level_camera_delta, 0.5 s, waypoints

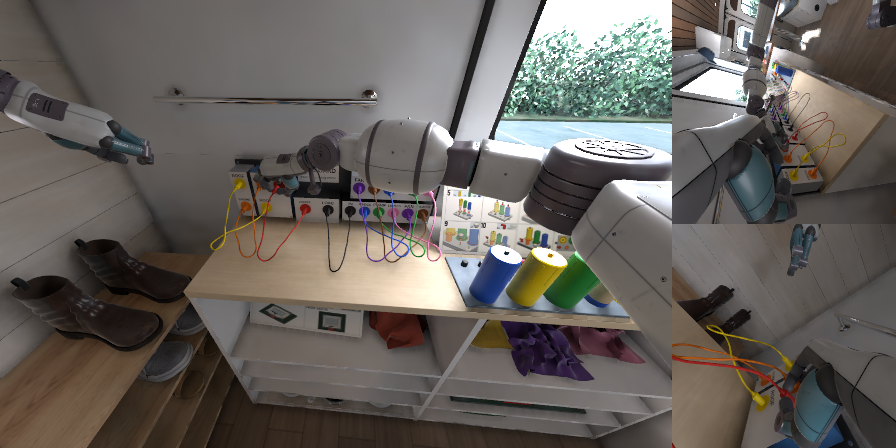R -188 320 623, -28 85 44, -93 -36 11, 1, tips 23 43 133, 27 73 135, 9 57 78. L -438 173 481, 5 76 65, -100 0 8, 13, tips 24 -35 133, 26 -82 135, 9 -54 93. Base. Head 0 35. Camera 454, 0 58 81, 100 0 0

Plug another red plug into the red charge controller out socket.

R501500508500501500499t502508497i501492497m500500500 L500500500500500500501t501500500i500501500m500500500 B500500500
